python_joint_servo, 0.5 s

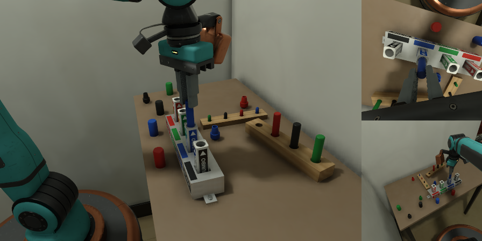R joints 28 -15 114 0 80 -46, 451 -211 172, 0 0 -100, -31 95 0, 16. Camera 266 -667 402, 29 82 -49, 92 -38 -9
arm.servo_j([0.494, -0.254, 1.998, -0.002, 1.398, -0.809])
arm.gripper.move(0.016)

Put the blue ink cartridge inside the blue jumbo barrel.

arm.servo_j([0.494, -0.242, 2.079, -0.002, 1.304, -0.809])
arm.gripper.move(0.014)
